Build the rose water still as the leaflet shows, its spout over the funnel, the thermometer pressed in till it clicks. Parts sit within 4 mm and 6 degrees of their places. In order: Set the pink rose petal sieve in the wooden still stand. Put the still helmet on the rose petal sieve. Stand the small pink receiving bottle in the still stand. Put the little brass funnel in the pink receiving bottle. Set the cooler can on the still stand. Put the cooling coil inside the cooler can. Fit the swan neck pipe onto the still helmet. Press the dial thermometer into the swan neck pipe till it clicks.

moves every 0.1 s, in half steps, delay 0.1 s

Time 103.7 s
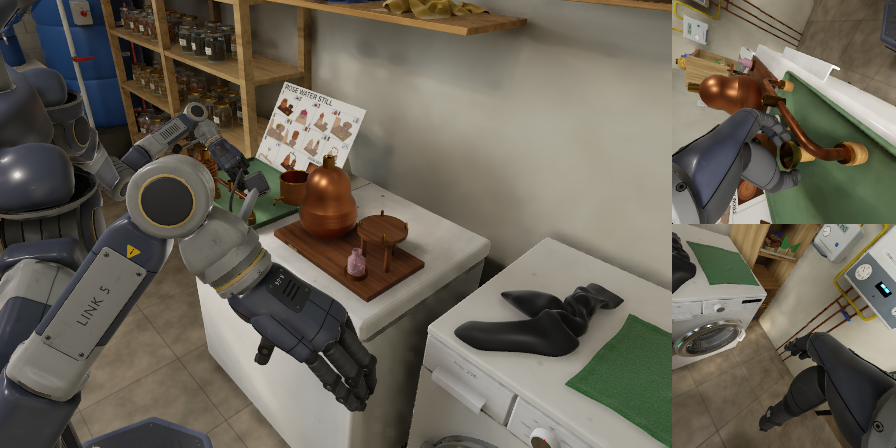C532 R496600335504600503596497471096t515488623i521606624m504606625r487607622l472604602e424604307 L428664571539589524446500584040t515483625i524429625m506428625r490460566l479461559e356640524

Lt500495500i500505500m500505500
Lt500499500i500501500m500501500
Lt501487497i499506498m500505498r500500499l500500499
Lt502475494i499511497m500510496r500500497l500500498
Lt503468490i498516495m500514494l501500497
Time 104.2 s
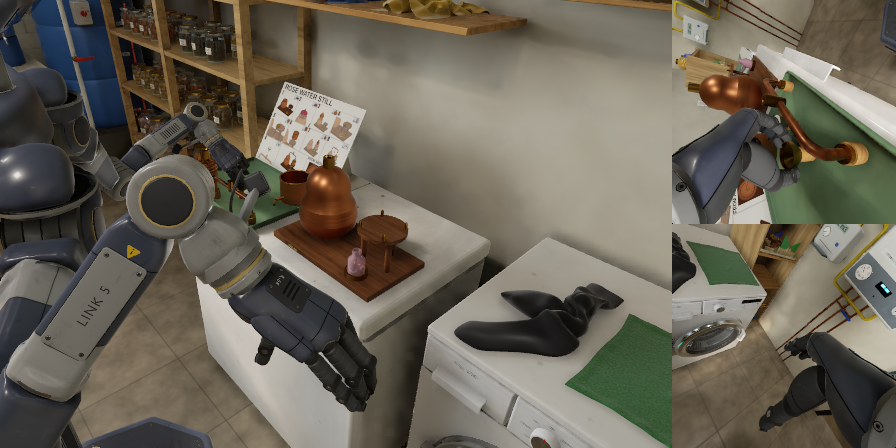C532 R496600335504600503596497471096t515488623i521606624m504606625r487607622l472604602e424604307 L428664571538589524446500584034t515480624i524431625m506431625r490460565l479461558e356640524

Lr500500497
Lt502469490i498517495m499515494r500500497l501499497
Lm499515495r500500497
L498496499r500500497l500500498
L498484499r500500497l500500498
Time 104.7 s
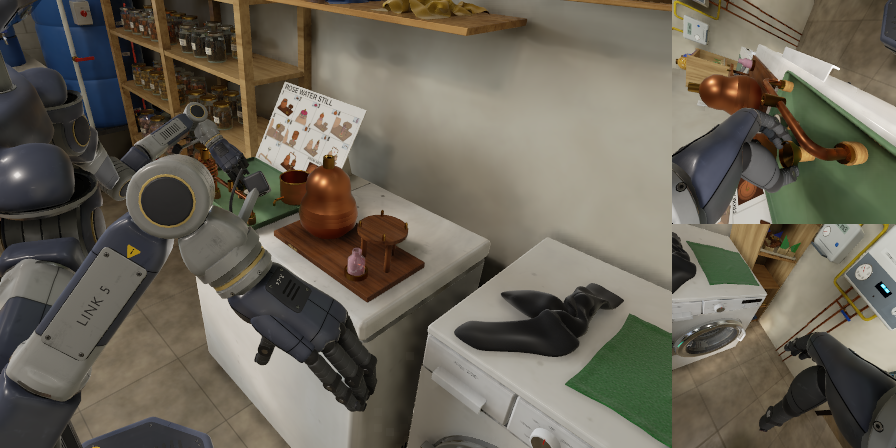C532 R496600335504600503596497471096t515488623i521606624m504606625r487607622l472604602e424604307 L428664571538589524446500584033t515479624i524431625m506431625r490460560l479460554e356640524

L498466499
L501446494
L507432483r500499498l500499499
L523432458
L539442432
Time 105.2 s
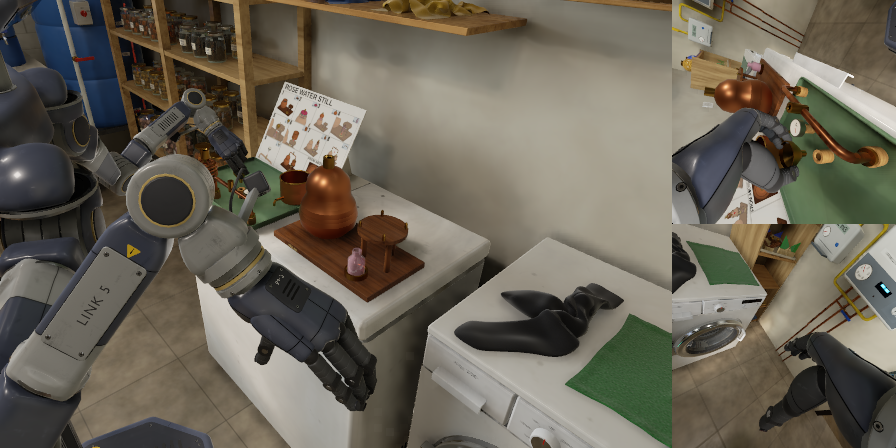C532 R496600335504600502596497471096t515488623i521606624m504606625r487607622l472604602e424604307 L430650566538589525446500584033t515479624i524431625m506431625r491459557l479460552e357637527

L548460417i497518495r499499499l500499499e515512490
L548472412
L549480410
L550486409498500499500r500498499
L552488410
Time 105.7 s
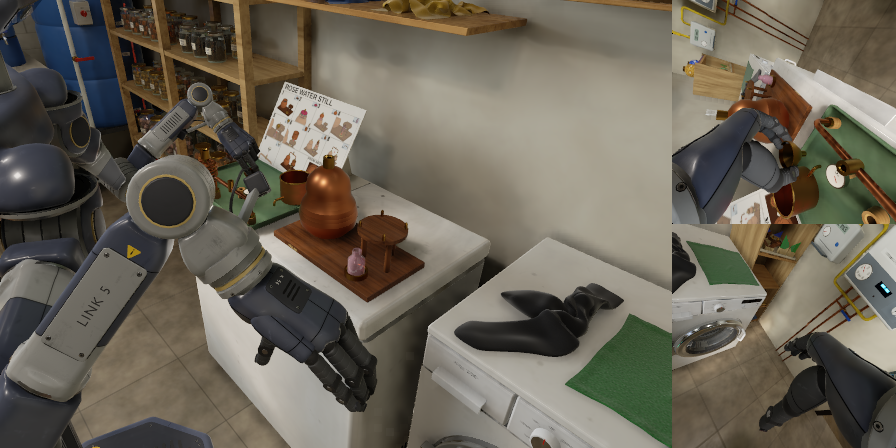C532 R496600335504600503596497471096t515488623i521606624m504606625r487607622l472604602e424604307 L444642543538589525446500584033t515479624i524431625m505432625r490458556l478459551e363641523

L553490411
L557490413
L559490413e536496497
L561488417
L562488420
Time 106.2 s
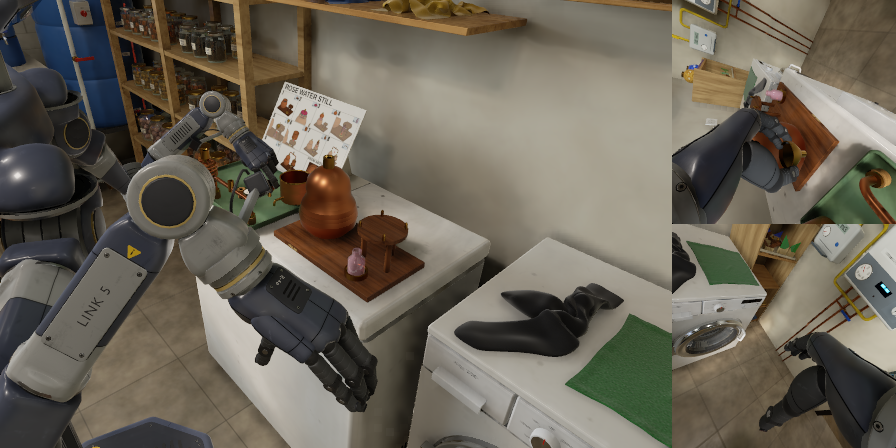C532 R496600335504600503596497471096t515488623i521606624m504606625r487607622l472604602e424604307 L463639517538589525446500584033t515479624i524431625m505432625r490457556l478459551e373642521

L566490420
L570490422
L572488426
L573488428
L574490431
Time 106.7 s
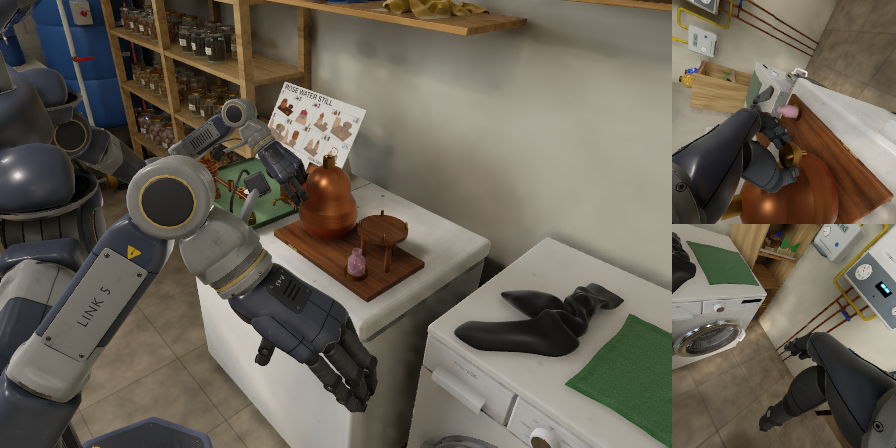C532 R496600335504600503596497471096t515488623i521606624m504606625r487607622l472604602e424604307 L483637496538589524446500584033t515479624i524431625m505432625r490457556l478459551e390636519

L577490435
L578490436e568462480
L580494437e566460475
L577500437e564464466
L574508440e558468461
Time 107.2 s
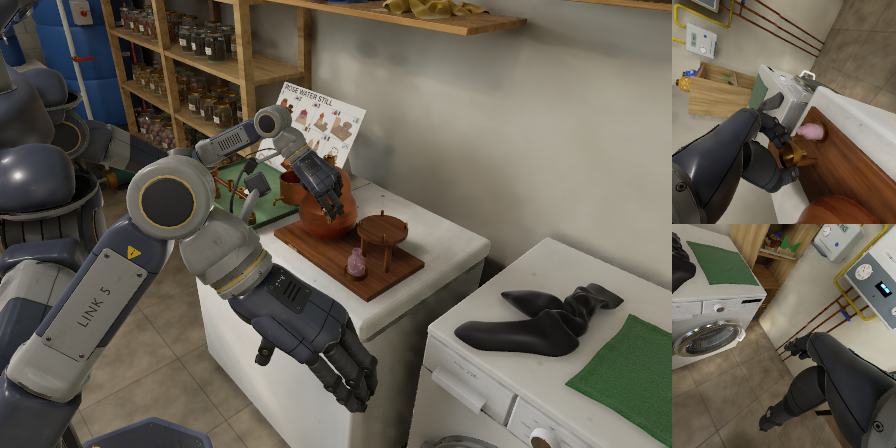C532 R496600334504600503596497471096t515488623i521606624m504606625r487607622l472604602e424604307 L503636479538589524446500584033t515479624i524431625m505432625r490457556l478459551e409626512

L564518450
L550526463
L527528480
L510524494
L502516501
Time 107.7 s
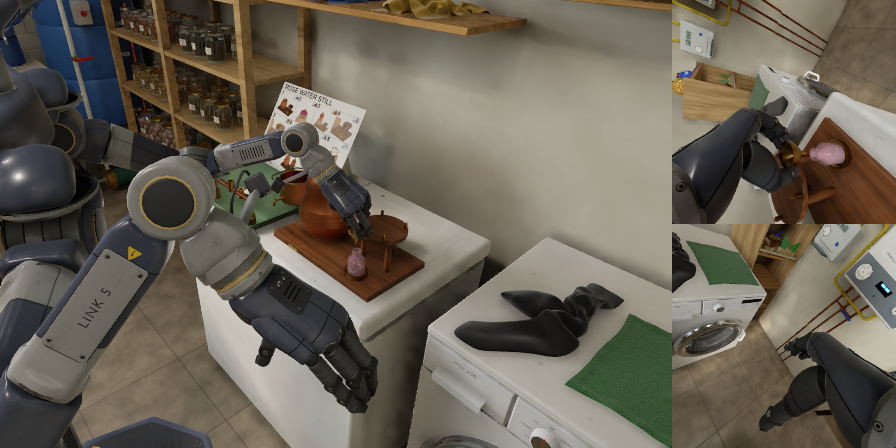C532 R496600334504600503596497471096t515488623i521606624m504606625r487607622l472604602e424604307 L515642470538589524446500584033t515479624i524431625m505432625r490457556l478459551e416623504

hold
hold
hold
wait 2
L495498504500498500500
hold
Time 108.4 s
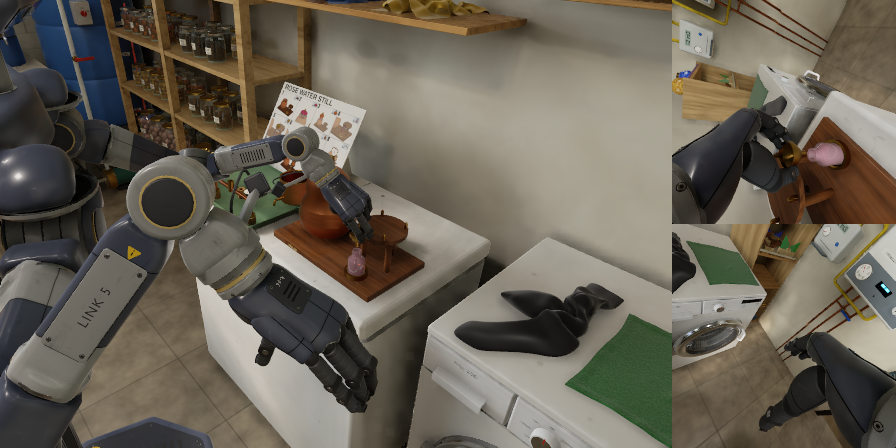C532 R496600334504600503596497471096t515488623i521606624m504606625r487607622l472604602e424604307 L515643470538589525446500584033t515479624i524431625m505432625r490457556l478459551e416624504

hold
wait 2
L497500501499500502500
L497504501
L498506499501500503500
L498510499501500503500
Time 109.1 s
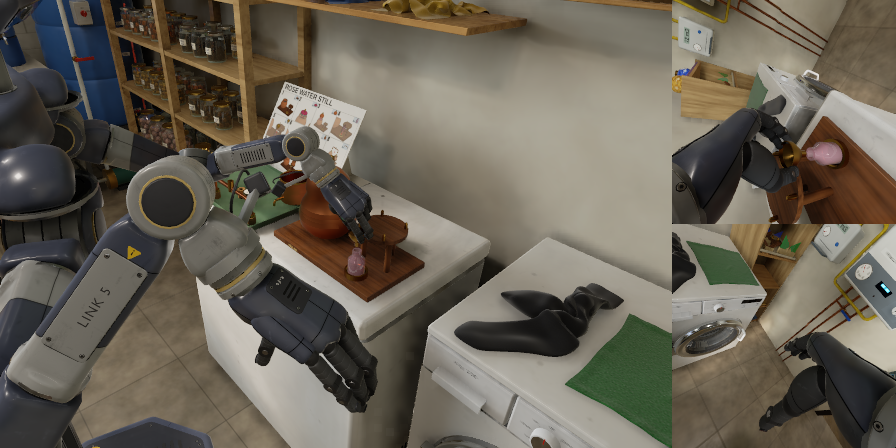C532 R496600334504600503596497471096t515488623i521606624m504606625r487607622l472604602e424604307 L515644470537590525445500584033t515479624i524431625m505432625r490457556l478459551e416623504

L497510501
L497510501
L497508501
L497508501
L497508501
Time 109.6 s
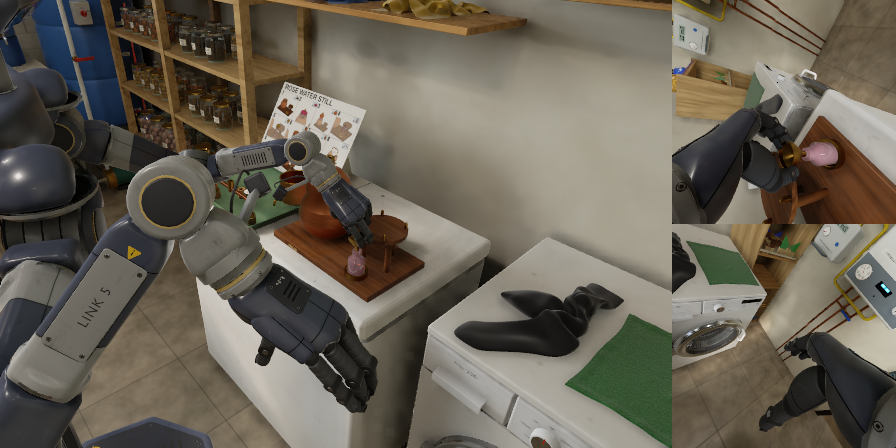C532 R496600334504600503596497471096t515488623i521606624m504606625r487607622l472604602e424604307 L515647470536590525445499584033t515479624i524431625m505432625r490457556l478459551e415624503

L497508501
L496508500
L496508500
L497508501
L497508501
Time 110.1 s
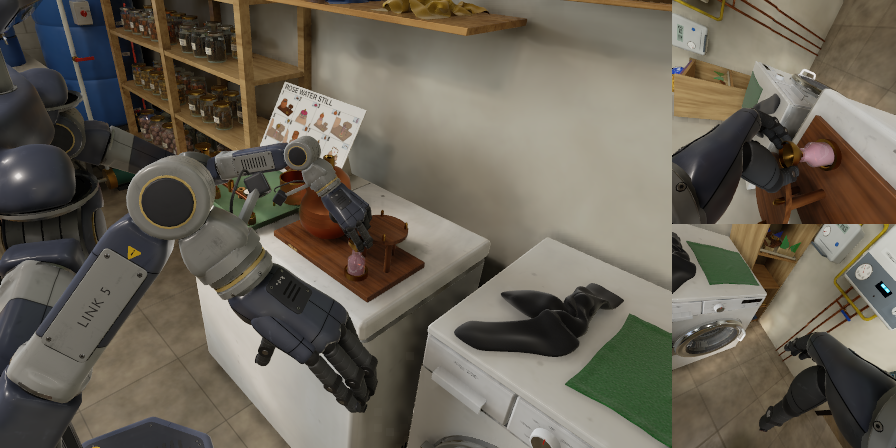C532 R496600334504600503596497471096t515488623i521606624m504606625r487607622l472604602e424604307 L515649470536590525445499584033t515479624i524431625m505432625r490457556l478459551e415626503

L497508501
L497506501
hold
hold
Lt501482496i499510497m500508497
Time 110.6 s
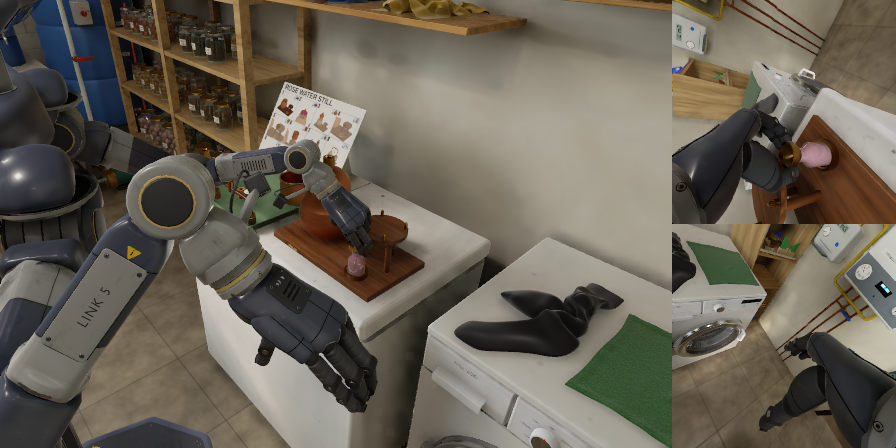C532 R496600334504600503596497471096t515488623i521606624m504606625r487607622l472604602e424604307 L515651470536590525445499584033t515479624i524431625m505432625r490457556l478459551e414626503

Lt500498500i500501500m500501500
Lt500501500i500499500m500499500
Lt500502500i500497500m500497500
Lt501503500i500496500m500496500
L497500501t501506500i500492500m500493500r500501502l500501502
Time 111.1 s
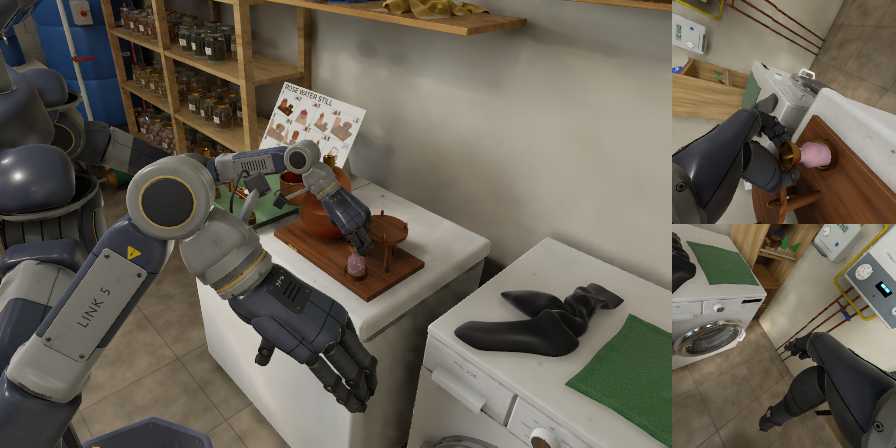C532 R496600334504600503596497471096t515488623i521606624m504606625r487607622l472604602e424604307 L515651470536590525445499584039t515482624i524428625m505428625r490457556l478459551e414626503

Lt500512500i500486500m500485500r500502504l500501503
Lt500518500i500480500m501479500r500501503
Lt500523499i500476500m501475500r500501506l501501505
Lt500519498m501480500
Li500491499r500500504l500500503
